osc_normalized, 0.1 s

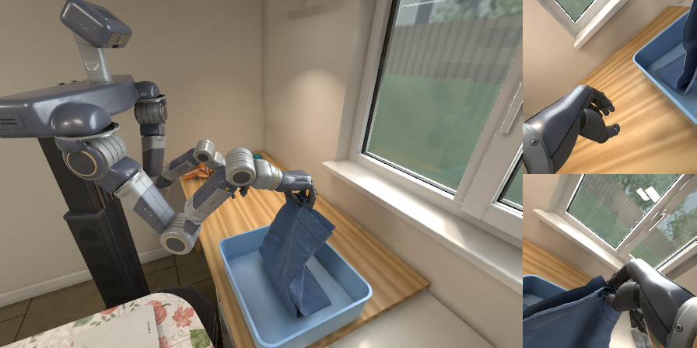R 605 -224 1154, 37 10 -92, 89 25 39, 1, tips 14 36 125, 22 51 126, 5 52 127, -13 47 122, -28 49 109. L 413 66 1002, 0 0 -100, -94 -34 0, 25, tips 15 -27 125, 21 -67 125, 4 -67 125, -13 -67 122, -28 -70 109. Base. Camera 438 -789 1542, 7 88 -46, 100 -8 0

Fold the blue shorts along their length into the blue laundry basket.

[0.005, 0.002, 0.063, 0.007, -0.011, -0.033, 1.00, 0.000, 0.000, 0.000, 0.000, 0.000, 0.000, 0.000, 0.000, 0.000, 0.000, 0.000, 0.000, 0.000, 0.000, 0.000, 0.000, 0.000, 0.000, 0.000, 0.000, 0.000, 0.48, 0.000, 0.000, 0.000, 0.000, 0.000, 0.000, 0.000, 0.000, 0.000, 0.000, 0.000, 0.000, 0.000, 0.000, 0.000, 0.000, 0.000, 0.000]
